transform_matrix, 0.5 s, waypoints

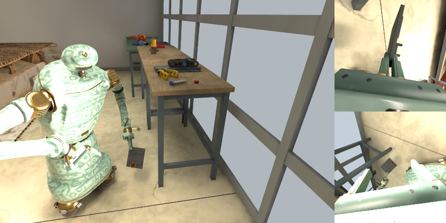R 446 -198 629, 20 60 -77, -37 -68 -63, 100. L 305 267 362, 51 -41 -76, 24 -78 58, 8. Base. Camera 1132 -686 1281, -43 79 -44, 87 49 2
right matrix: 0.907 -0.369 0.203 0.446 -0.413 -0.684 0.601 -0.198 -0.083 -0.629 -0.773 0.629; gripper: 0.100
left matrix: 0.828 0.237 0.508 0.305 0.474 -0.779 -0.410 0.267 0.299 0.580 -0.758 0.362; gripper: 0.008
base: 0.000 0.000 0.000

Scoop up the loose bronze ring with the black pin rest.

right matrix: 0.907 -0.364 0.209 0.444 -0.413 -0.686 0.598 -0.197 -0.075 -0.630 -0.773 0.765
left matrix: 0.824 0.228 0.519 0.307 0.476 -0.775 -0.415 0.266 0.308 0.589 -0.747 0.497; gripper: 0.000
